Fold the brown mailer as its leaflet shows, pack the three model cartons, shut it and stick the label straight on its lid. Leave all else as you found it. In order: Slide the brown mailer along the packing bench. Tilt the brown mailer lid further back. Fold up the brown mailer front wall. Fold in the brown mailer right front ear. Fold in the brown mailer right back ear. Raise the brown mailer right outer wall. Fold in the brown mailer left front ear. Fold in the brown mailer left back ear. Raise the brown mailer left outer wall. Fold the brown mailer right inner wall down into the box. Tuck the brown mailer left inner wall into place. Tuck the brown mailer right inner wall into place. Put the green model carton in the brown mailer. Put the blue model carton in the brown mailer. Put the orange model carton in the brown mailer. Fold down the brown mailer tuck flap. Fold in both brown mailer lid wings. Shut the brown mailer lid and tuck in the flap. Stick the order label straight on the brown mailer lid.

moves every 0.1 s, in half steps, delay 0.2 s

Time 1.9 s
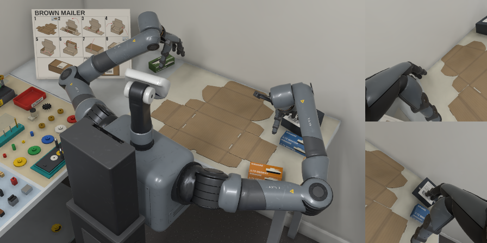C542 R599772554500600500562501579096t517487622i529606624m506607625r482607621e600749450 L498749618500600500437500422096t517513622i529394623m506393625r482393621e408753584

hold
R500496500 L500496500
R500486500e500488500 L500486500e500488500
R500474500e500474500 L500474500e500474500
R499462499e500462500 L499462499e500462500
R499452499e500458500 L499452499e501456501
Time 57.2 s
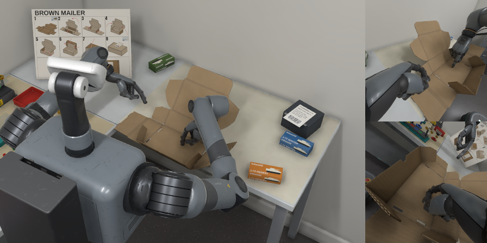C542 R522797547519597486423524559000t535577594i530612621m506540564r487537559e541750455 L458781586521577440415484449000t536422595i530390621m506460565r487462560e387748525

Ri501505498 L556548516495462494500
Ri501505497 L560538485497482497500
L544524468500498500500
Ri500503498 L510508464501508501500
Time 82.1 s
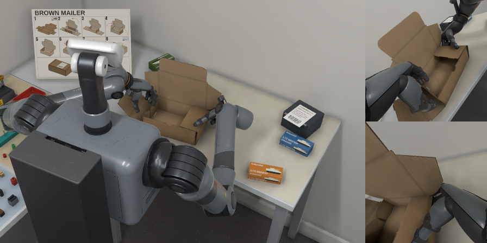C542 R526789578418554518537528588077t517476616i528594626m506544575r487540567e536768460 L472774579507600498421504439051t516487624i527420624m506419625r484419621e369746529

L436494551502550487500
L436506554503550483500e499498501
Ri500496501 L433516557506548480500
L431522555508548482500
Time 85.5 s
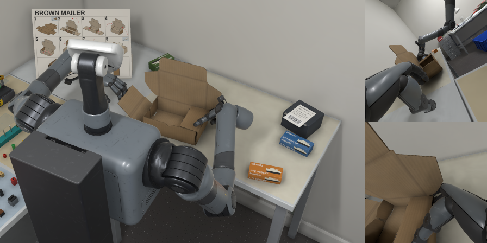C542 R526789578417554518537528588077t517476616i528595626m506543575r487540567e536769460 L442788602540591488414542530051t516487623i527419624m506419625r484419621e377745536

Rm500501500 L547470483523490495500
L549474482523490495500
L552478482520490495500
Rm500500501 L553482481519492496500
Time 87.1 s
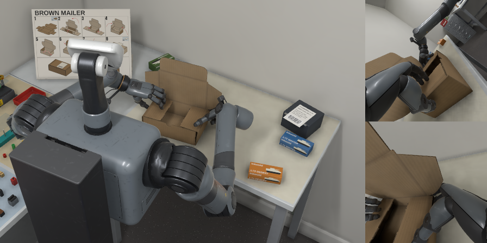C542 R527789578418554518537528588077t517476616i528596626m506544575r487540567e536768460 L482786590544587520412538530053t516487623i527417625m506419625r484419621e378755528

L503522509502500523500t501493500
L503526506506500530500i500505500m500502500r500504500
L504526504509500533500t500496500i500504500m500502500
L504524504507500531500t500496499i500504500m500503500r500503500
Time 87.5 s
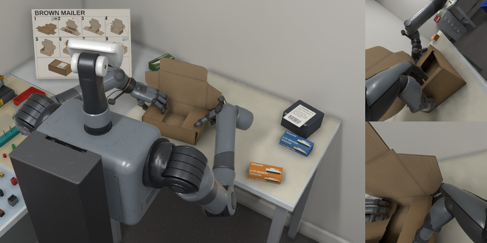C542 R527789578418554518538528588076t515477616i528596626m506543575r487540567e536769460 L483792591533592520409526531045t517482623i526421624m506422624r485424621e381753532

Rt487507501i500497501m500500501 L501518504506500530500t500495499i500504500m500503500r500503500
L500512506505500528500t500495499i500505500m500503500
L498508504502500520500t500494500i500505500m500503500r500502500
Ri500497500 L498504504501500513500t500493499i500505499m500503499r500502500
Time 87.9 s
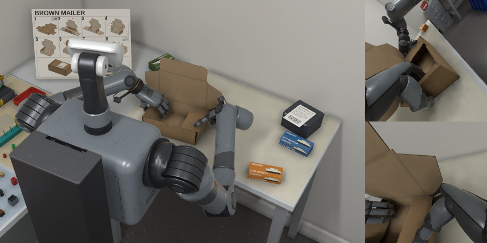C542 R527789578418554518538528588076t515477616i528596626m506543575r487540567e536769460 L482797592511596525405502532037t517478623i526425624m506425624r485428621e385750536

Rt488507501i500498500m500501501 L497502506498500507500t501493499i500505499m500503499r500503500
L497500506496500501500t501493498i500506499m500504499r500503500
L497500506496500498500t500493499i499507499
Rt488507502 L497500506496500498500t500494499m500503500r500502500
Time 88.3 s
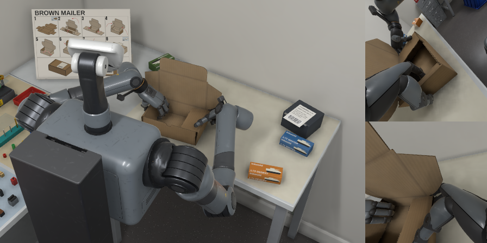C542 R527790578418554518538528588076t515477616i528595626m506543575r487540567e536769460 L481798593500597526406491532027t517472622i526429624m506428623r485431621e388748539

L497500506t500494499i500506499m500503500r500502500
Lm500503500r500503500
Rt489507502 L501500501t499495499i500505499
Lt499495499i500505499m500502500r500503500
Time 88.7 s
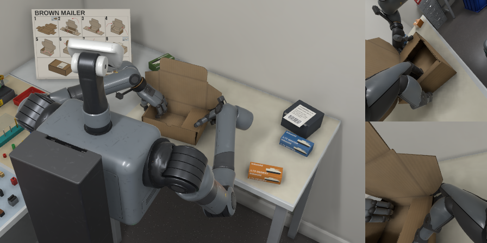C542 R527790578418554518538528588076t515477616i528596626m506544575r487540567e536769460 L480798594501597524406493532018t518467622i525433623m506432623r486433621e388748539

Lm500502500
L504500502499500499500t500494499i500504500m500502500r500502500
Lt500491498i500505500m500502500r500502500
L501500501499500496500t500488496i500506498m500503499
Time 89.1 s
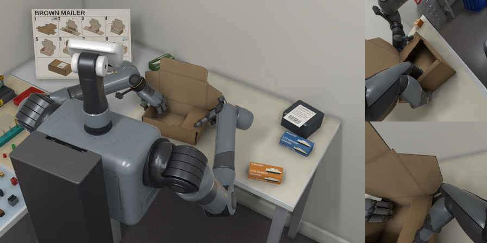C542 R527790578418554518537528589077t515477616i528596626m506544575r487540567e536769460 L480798594501597524406493532014t517466622i525436623m506435623r486436621e388748539

Ri500498501 L501498501497500491500t501486495i500507498m500503499
Rt490507502 L501496501496500487500t501485494i500506498m500503499
L503496500494500484500t502483493i499508498m500505499r500502500
Rt490508501 L506496500494500481500t502483494r500503500
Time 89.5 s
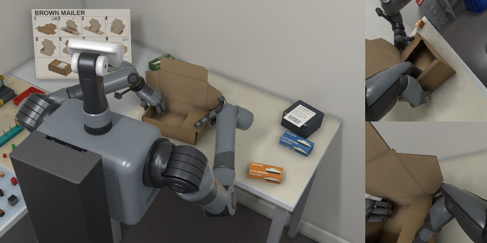C542 R527790578418554518537528588077t515477616i528596626m506544575r487540567e536769460 L480798594504597522405497532008t517463621i525440623m506438623r486438621e387748539

Rm500500502 L504494499494500481500t502482493i499508497m500505499r500504499e489502494
R500516497t490507502i500498500 L503492500495500483500t502480492i499509497m500505499r500505498
Ri500499500 L503494500495500483500t503478491i499510497m500506498r500506498
R497516500 L501494501495500486500
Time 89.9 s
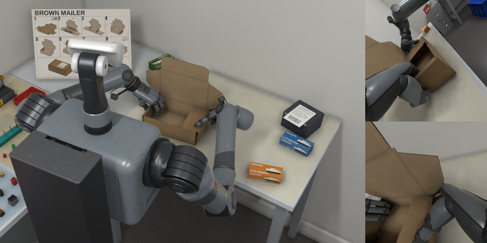C542 R527790578418554518537528588077t515477615i528596626m506544574r487540567e536769460 L480797594516597518406509532005t516462621i525442623m506440623r486438621e384749537

L501494501496500487500
Rt490508502i500500499m500501502 L503496503496500490500m500507497
hold
Ri500501500
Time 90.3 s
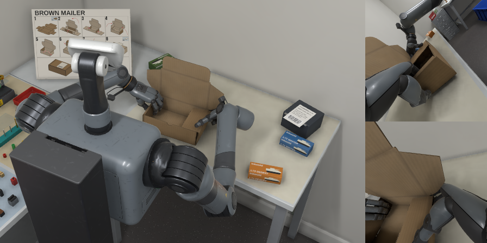C542 R527790578418554518537528588077t516476616i528596626m506543575r487540567e536768460 L480795594526596515407520532004t516462621i524442623m506440624r486438622e383750535

Ri501506499
Rt490507502i501508499
L504498502
Ri501504499
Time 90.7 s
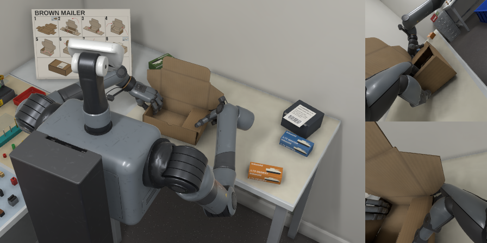C542 R527790578418554518537528588078t516477616i528598625m506544575r487540567e536768460 L480795594527595514408522532004t516461621i524442624m506440624r486437622e383751535

Ri500501500
hold
R497516500
hold
Lt504480492m500508496r500508497
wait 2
L503502500519494488500
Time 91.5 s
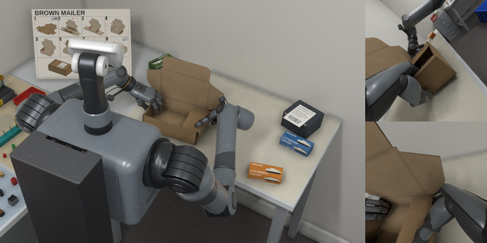C542 R527790578418554518537528589081t516477616i529605624m506544575r487540567e536768460 L480795594527595514408522532004t516462621i524442624m506440624r486437622e383751535

L503504497536488477500t503484494i500507498m500507497r500507497
L500504494542486475500t503486495i500504498m500506497
L500504497543486473500t503488496i500502499
Rm500500502 L501506499543486473500t503489496i500501499m500505497r500508497
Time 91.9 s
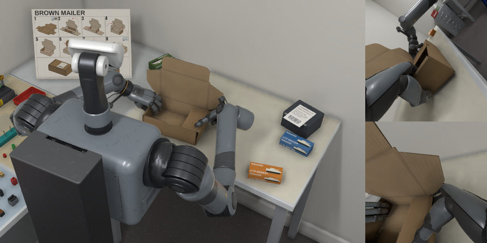C542 R527790578418554518537528589081t516477616i529605624m506544575r487540567e536768460 L480796594535589530408526531005t516462622i524443623m506440624r486436622e379753530

L500510500539486475500t502490497r500508497
L500518500523490484500t502490497i501499500
L501526501510496493500t501490498i501499501m500505498
Rm500500502 L503540503504498499500i501499501
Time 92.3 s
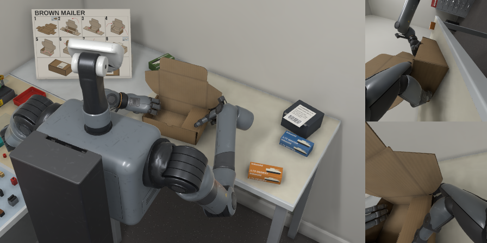C542 R527789578418554518537528589082t516476616i529605624m506544575r487540567e536769460 L480797594545570556411533531006t517464622i524443623m506439624r486434623e373760517

Rm500499501 L501550504t502491498i500504499m500504498r500508497
R503518503m500499500 L501548501t502489496m500503499r500506498
L500544500i500503499
Rm500500499 L500532500
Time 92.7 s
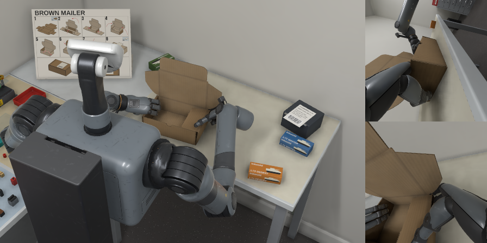C542 R527789578418554518537528589080t516479617i529606623m506544577r487540567e536768460 L480798594545570556411534530007t516464623i524443623m506439624r486434623e373761516

Ri500498501m500500499 L501520499
L501516499t502490497
L500516500
Rt489505501i500498501 L500516500
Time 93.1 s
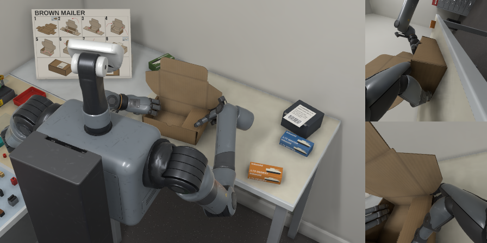C542 R527790578417554517537528589081t516478617i529606623m506543575r487540567e536768460 L480798594544571555410533529007t516464622i524443623m506439624r486434623e373761517

Ri500498501
hold
Rt489506501i500498501
R503516500m500501500
R503504503
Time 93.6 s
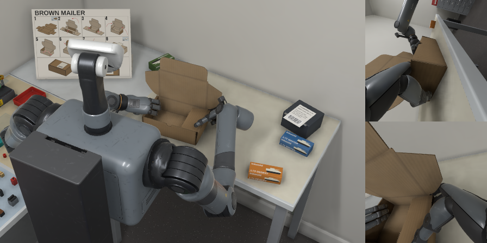C542 R527789578418554518537527589081t516477617i529605624m506543575r487540567e536768460 L480798594544570556410533530007t516464622i524443623m506439624r486434623e373761516

R505488509t488506501
R507478513
R509472513t493504501
R524474508t497504501 Li500501499
R538478503i500501500 Lm500502499
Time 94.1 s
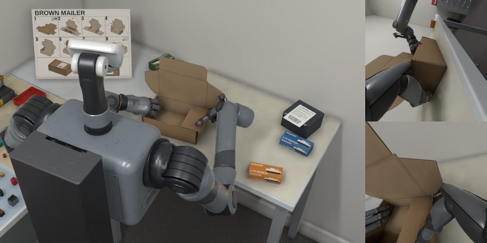C542 R527787579418554518537527589077t508480617i529604624m506544575r487540567e537768461 L480798594544570556410533530007t516465622i524444623m506439624r486434622e373761516

R548482499t504502501
R553482495t508502503
R570478484t510503504
R585472473501498499500
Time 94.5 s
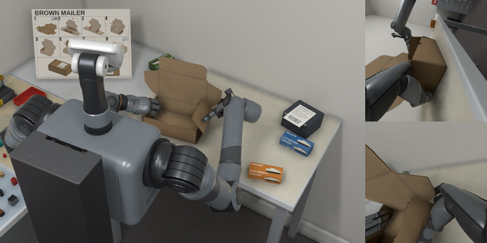C542 R534781579418555518537526589074t506484618i529604624m506544575r487540567e540765463 L480798594544570556410533529007t517465622i524443623m506439624r486435622e373761516

R582472468503494494500
R565476470508486488500
R539484475515476478500t501500500 Lt501489496
R516488479522468471500
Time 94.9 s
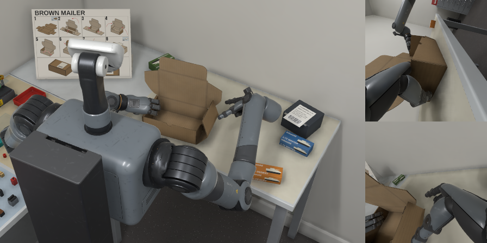C542 R550775574419556517535524590071t516487622i529604624m506544575r487540567e548762461 L480798594544570556410533530007t517465622i524443623m506439624r486434622e373761516

R506490480524464467500
R505490479524462467500 Lm500503499
R504492477524462467500
R504492477524462467500
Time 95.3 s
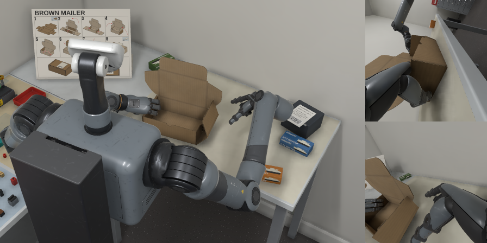C542 R556772568429570510518504598071t517487622i529604624m506544575r487540567e553759459 L480798594544570556410533530007t516465622i524443623m506439624r486434622e373761516

R505492479524462467500
R505490479524462467500
R504492477524462467500 Li500501500
R504492477524462467500
